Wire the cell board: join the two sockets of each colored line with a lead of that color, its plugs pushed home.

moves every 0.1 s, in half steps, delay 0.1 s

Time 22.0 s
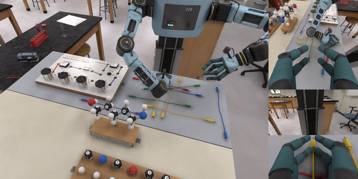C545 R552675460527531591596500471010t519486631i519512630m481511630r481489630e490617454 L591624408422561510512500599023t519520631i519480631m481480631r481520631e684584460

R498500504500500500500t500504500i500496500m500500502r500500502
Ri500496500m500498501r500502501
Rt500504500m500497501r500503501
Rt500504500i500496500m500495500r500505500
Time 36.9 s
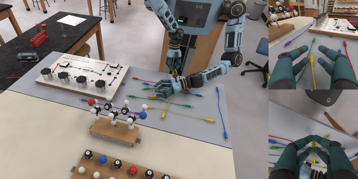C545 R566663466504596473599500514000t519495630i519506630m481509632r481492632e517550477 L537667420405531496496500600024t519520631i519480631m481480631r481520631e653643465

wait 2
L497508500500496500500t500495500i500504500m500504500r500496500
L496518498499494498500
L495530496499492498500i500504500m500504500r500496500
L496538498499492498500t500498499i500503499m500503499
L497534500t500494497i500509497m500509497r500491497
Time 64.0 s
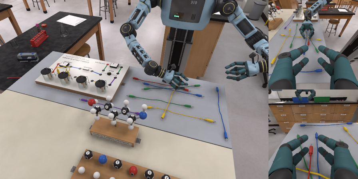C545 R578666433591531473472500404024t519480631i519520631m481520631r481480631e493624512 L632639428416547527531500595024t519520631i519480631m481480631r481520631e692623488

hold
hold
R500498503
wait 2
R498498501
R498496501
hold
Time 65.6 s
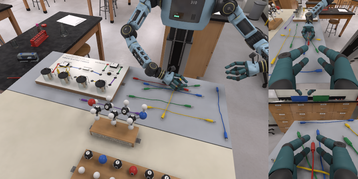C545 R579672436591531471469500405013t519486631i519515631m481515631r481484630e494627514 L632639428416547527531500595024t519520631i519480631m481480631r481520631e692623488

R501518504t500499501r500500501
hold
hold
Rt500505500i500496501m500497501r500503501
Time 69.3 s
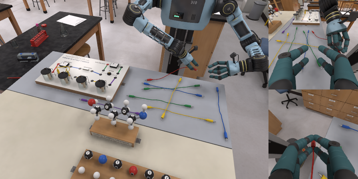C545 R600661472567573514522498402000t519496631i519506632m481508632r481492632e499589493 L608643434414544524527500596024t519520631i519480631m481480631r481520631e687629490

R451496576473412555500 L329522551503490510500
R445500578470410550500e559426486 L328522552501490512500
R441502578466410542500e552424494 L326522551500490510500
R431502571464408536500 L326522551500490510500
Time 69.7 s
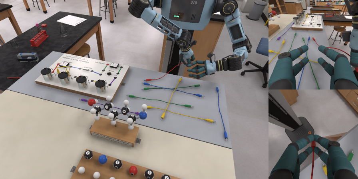C545 R592661484533591526564498423000t519496631i519506632m481508632r481492632e508576489 L581647442410539521523499597024t519520631i519480631m481480631r481520631e677637491

R422502563464406529500 L326522551500490510500e398544503
R411500551464404522500 L328522552500490510500e392540505
R406500542466402515500 L332526552502492509500e390534509
R412498532472410509500 L350534546500492507500
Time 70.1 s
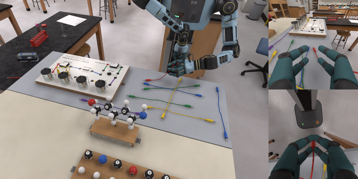C545 R579662493508598516593499464000t519496631i519506632m481508632r481492632e513565490 L554651449408534517518500598024t519520631i519480631m481480631r481520631e662644491

R425498526476424505500 L377546539499494506500
R446498518484446505500 L417562526500494503500
R468498511490468503500 L453572517
L482570509
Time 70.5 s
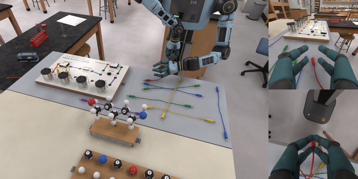C545 R567662496501600504600499503000t519496631i519506632m481508632r481492632e508559494 L535658454406531514515500599024t519520631i519480631m481480631r481520631e648648492

L494556505
R500500503 L500534503
R500500503500498500500
hold
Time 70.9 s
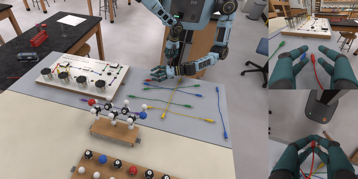C545 R566662497500600503600500507000t519496631i519506632m481508632r481492632e507558495 L534667455406531514514500599024t519520631i519480631m481480631r481520631e646649494

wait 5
R501500502 L500500500
hold
hold
R501500502 L501498502
hold
hold
hold
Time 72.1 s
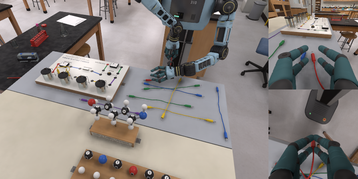C545 R566662497500600503600500508000t519496631i519506632m481508632r481492632e507558495 L534667455406531514514500599024t519520631i519480631m481480631r481520631e646649494

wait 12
L493508508498486501500t500496500i500505500m500504500r500495500
L486516511498474501500
L485526513498472501500t500496500i500505500m500504500r500495500e494514549
L488534511501476502500i500503499r500497499
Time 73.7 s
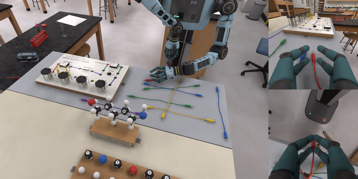C545 R566662497500600503600500508000t519496631i519506632m481508632r481492632e507558495 L533669455405531506506500600017t519517631i519484631m481483631r481516631e646649497

L493534508t500494498i500509497m500509497r500491497
L497530502500492500500t500498499i500504499m500503499r500496499
L498518501t500494498i500509497m500509497r500491497
Lt500502502i500496502m500497502r500504502
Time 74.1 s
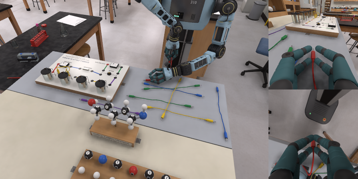C545 R566662497500600503600500508000t519496631i519506632m481508632r481492632e507558494 L531674456405531499498500600007t519513630i519490629m481488629r481511629e645651502

hold
Lt500498502i500500502r500504502
Lt500495500
Lt500494499i500505500
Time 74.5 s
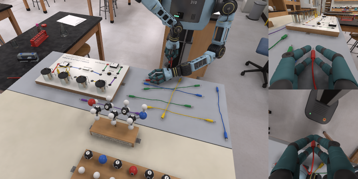C545 R566662497500600503600500508000t519496631i519506632m481508632r481492632e507558494 L531675456405531498498500600008t519512632i519488631m481487631r481512631e645651502

Lt500494499i500505500
Lt500495500i500505500
Lt500499500i500502499m500502500r500498500
Lt500495498i500509496m500510497r500491497
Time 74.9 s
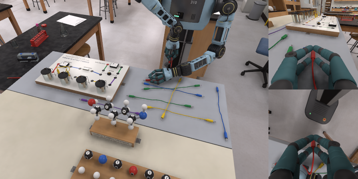C545 R566662497500600503600500508000t519496631i519506632m481508632r481492632e507558494 L531675456405531498498500600000t519506631i519493632m481487631r481512631e645651502

Lt500497498i500506497m500506498r500494498
Lm500505499r500495499
Lt500495498i500508497m500506498r500494498
Lt500491496i500515493m500513494r500487494
Lt500488494i500519490m500518491r500482491
hold
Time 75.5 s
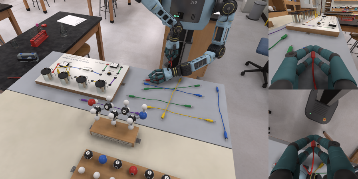C545 R566662497500600503600500508000t519496631i519506632m481508632r481492632e507558494 L531675456405531498498500600000t519506631i519494631m481491630r481509630e645651502

hold
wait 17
L501492502
R498500501 L502480503
R490498500 L510456500
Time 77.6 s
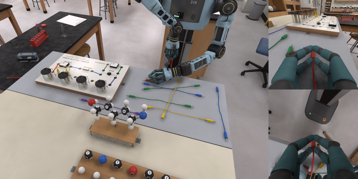C545 R566662497500600503600500508000t519496631i519506632m481508632r481492632e507558494 L531674456405531498498500600000t519505630i519494631m481491630r481508630e645651502

R476496498 L522430499
R451494494 L543404498e539496496
R427492489498500501500 L565384497e552494494
R410490482497498500500 L579366496500502500500e561490488
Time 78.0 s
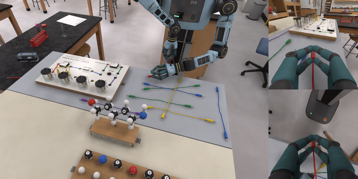C545 R561662496500600503600499508000t519496631i519506632m481508632r481492632e504557496 L535663455405531498498500600000t519505630i519494631m481491630r481508630e648651502

R402490475496498501500e412496562 L585356497500504500500e559484476
R403492462496496501500e404518566 L579348499500510500500e549478459
R406496447496496501500e403542564 L568346502498516501500e535472442
R409498423493496500500e409562562 L557352503500530500500e515466422
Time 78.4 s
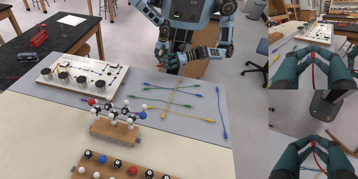C545 R546660491501600501600499510000t519496631i519506632m481508632r481492632e491557505 L548641454405531500500500600000t519505630i519494631m481491630r481508630e658649499

R409500403493496500500e420578554 L544368502499542498500
R412498381488494501500e441578541 L526394498498558491500
R413494365488492501500e465558523 L510422490495570484500
R420486358486492501500e488536504 L493448478489576471500
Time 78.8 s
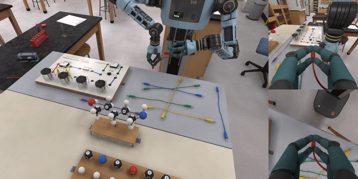C545 R533660475501600497599499513000t519496631i519506632m481508632r481492632e477567514 L554621455408534521522500597000t519505630i519494631m481491630r481508630e659643485

R427476357484490499500e501518492 L480468465480578460500
R434464367482490499500e508506487 L471480457468572449500
R439454376482490499500 L467488452457564442500
R441444387482490499500 L466494450445556439500e398332416
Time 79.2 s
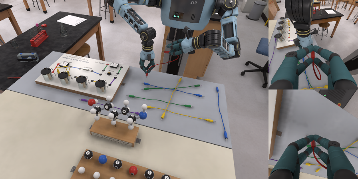C545 R521656453503600490598499518000t519496631i519506632m481508632r481492632e476572514 L551617449433556550560501580000t519505630i519494631m481491630r481508630e644627464

R442438391483490497500 L468500447437550437500e408316436
R442430394483490497500 L473510440429544441500e416328463
R443422395483490497500 L478516437424540444500e414350488
R441416397483490497500 L481524434418536449500e420380506
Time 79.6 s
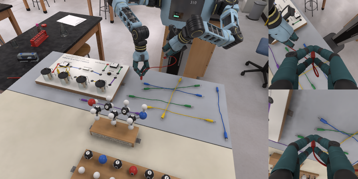C545 R511647435505598483597499523000t519496631i519506632m481508632r481492632e477571513 L547619441471587540581500559000t519505630i519494631m481491630r481508630e628601452

R440412398483490497500 L483530433414534451500
R442412401483490497500 L484532435414534457500
R445416409485492496500 L487532438418532463500
R457430425488494497500 L490528450431528474500
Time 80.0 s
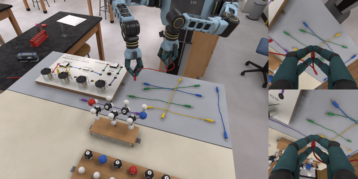C545 R501634419508597475596499529000t519496631i519506632m481508632r481492632e481571508 L544625430501600500591499542000t519505630i519494631m481491630r481508630e616585454

R470448445489496498500 L493522463448520484500
R485468466493496500500 L496514481468514491500
hold
hold
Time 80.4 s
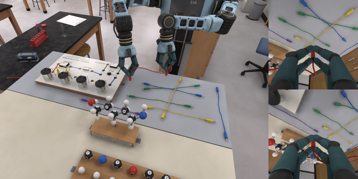C545 R496626410510595471595500531000t519496631i519506632m481508632r481492632e486572504 L543628423510596472595500532000t519505630i519494631m481491630r481508630e612582456

R503496500
hold
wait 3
R505498504
R507496502 L507500502
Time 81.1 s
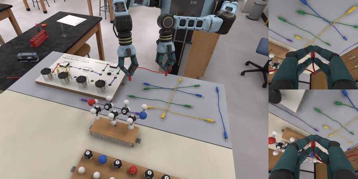C545 R496626410510595471595500532000t519496631i519506632m481508632r481492632e486572503 L543628423509595471595500531000t519505630i519494631m481491630r481508630e612582456

hold
hold
hold
hold
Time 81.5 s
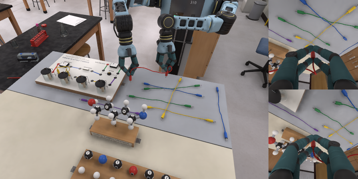C545 R496625410510595471595500532000t519496631i519506632m481508632r481492632e486571503 L543628423509595471595500531000t519505630i519494631m481491630r481508630e613582456

hold
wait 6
B501498498
B505492493
L501498502 B511485485
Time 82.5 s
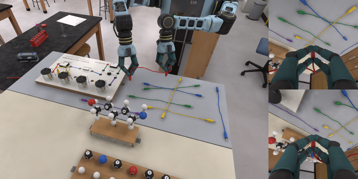C545 R495625410509595471595500531000t519496631i519506632m481508632r481492632e486571503 L542628423509595471595500531000t519505630i519494631m481491630r481508630e612582456

B516477477
B520469470
B524462463
B528456457
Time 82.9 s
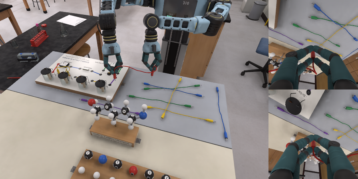C545 R473625414507595470597500524000t519496631i519506632m481508632r481492632e473572507 L521628423507595470597500523000t519505630i519494631m481491630r481508630e595582452

B531451453
B533447449
B535444446
B536442443
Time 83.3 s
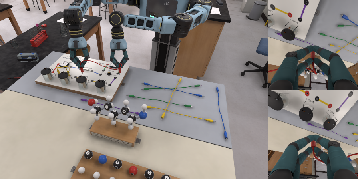C545 R429625427503595469600500510000t519496631i519506632m481508632r481492632e444571519 L477628429503595470600500509000t519505630i519494631m481491630r481508630e558582447

B537441442
B537440442
B536441444
B534444446
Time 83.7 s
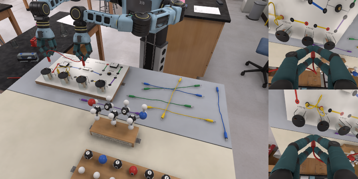C545 R380625451498595469600500492000t519496631i519506632m481508632r481492632e411571538 L428628445498595470600500492000t519505630i519494631m481491630r481508630e511582448

B533447448
B531451452
B528457458
B524463464
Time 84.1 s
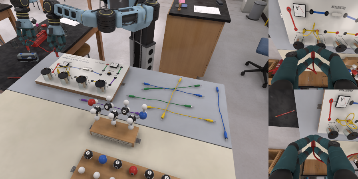C545 R341625479493595470597500478000t519496631i519506632m481508632r481492632e384571561 L388628465493595470597500477000t519505630i519494631m481491630r481508630e469582456

B520469470
B515476477
B510485484
B505493492
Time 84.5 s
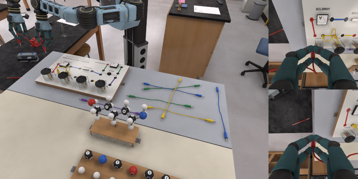C545 R322626497491595470595500470000t519496631i519506632m481508632r481492632e370571577 L367628479491595471595500469000t519505630i519494631m481491630r481508630e445582464

hold
hold
hold
hold
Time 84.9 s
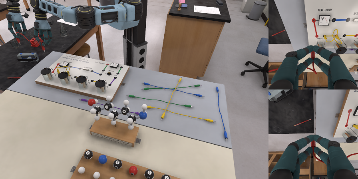C545 R321625498490595471595500469000t519496631i519506632m481508632r481492632e368571579 L367628480490595471595500468000t519505630i519494631m481491630r481508630e442582465

hold
hold
hold
hold
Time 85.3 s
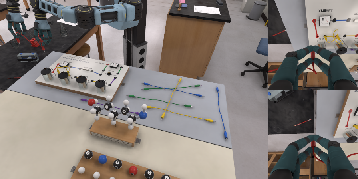C545 R320625498490595471595500469000t519496631i519506632m481508632r481492632e368571579 L366628481490595471595500468000t519505630i519494631m481491630r481508630e442582466

hold
hold
hold
hold
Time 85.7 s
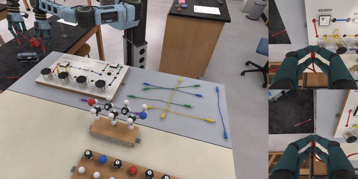C545 R321625498490595471595500469000t519496631i519506632m481508632r481492632e368571579 L366628480490595471595500468000t519505630i519494631m481491630r481508630e442582465

hold
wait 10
R516508488 L508518494
R530516473 L511540487
R547528456500498500500 L517578475500498500500
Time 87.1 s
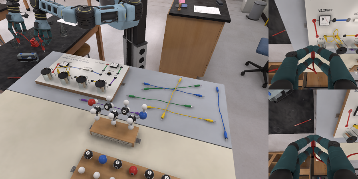C545 R321625498490595471595500469000t519496631i519506632m481508632r481492632e368572579 L366629480490595471595500468000t519505630i519494631m481491630r481508630e442582465

R554534445 L521608465
R546530454 L521622465500496500500
R533520468500498500500 L519620471
R521510485 L513594483
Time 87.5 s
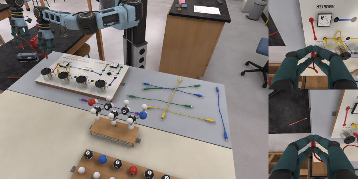C545 R328630490490595471595500469000t519496631i519506632m481508632r481492632e369573575 L368643476491595471595500469000t519505630i519494631m481491630r481508630e444589461

L508566494
L506536498
hold
hold
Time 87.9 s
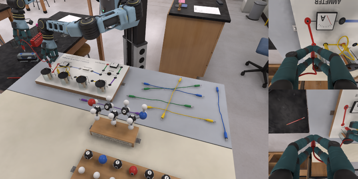C545 R330632488491595471595500470000t519496631i519506632m481508632r481492632e369574573 L369656474491595471595500470000t519505630i519494631m481491630r481508630e445595461

hold
L503500500
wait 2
L503498500
hold
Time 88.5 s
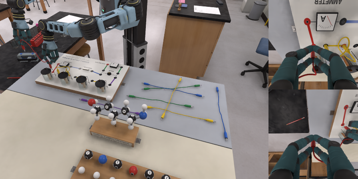C545 R330632488491595471595500470000t519496631i519506632m481508632r481492632e369574573 L370657474491595471595500470000t519505630i519494631m481491630r481508630e445595461

R502498503 L501496502
hold
hold
L503498500
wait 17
L505506496503500498500
L505514494505500494500
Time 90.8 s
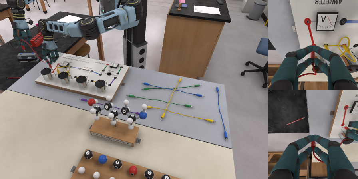C545 R330632489491595471595500470000t519496631i519506632m481508632r481492632e369574574 L369657474491595471595500470000t519505630i519494631m481491630r481508630e445595461

L505516494
L504514495502500496500
L503512498
L503510498
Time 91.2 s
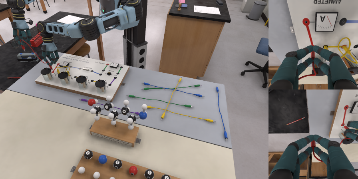C545 R330632489491595471595500470000t519496631i519506632m481508632r481492632e369574574 L370659473494596473595498470000t519505630i519494631m481491630r481508630e445596462

L504510499
L503512500
L503516500
L503518500
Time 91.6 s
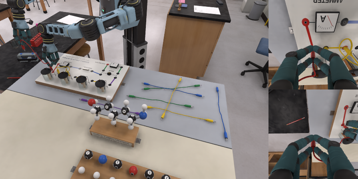C545 R330632489491595471595500470000t519496631i519506632m481508632r481492632e369574574 L370661473494596473595498470000t519505630i519494631m481491630r481508630e445597462

L503520500
L503522500
L504524499
L504522499
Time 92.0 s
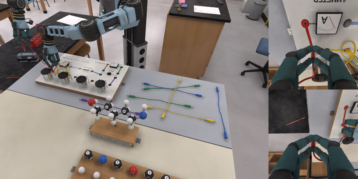C545 R330632489491595471595500470000t519496631i519506632m481508632r481492632e369574574 L370664473494596472595498470000t519505630i519494631m481492630r481508630e445598463

L504522499
L503520500
L503518500
Lm500516492
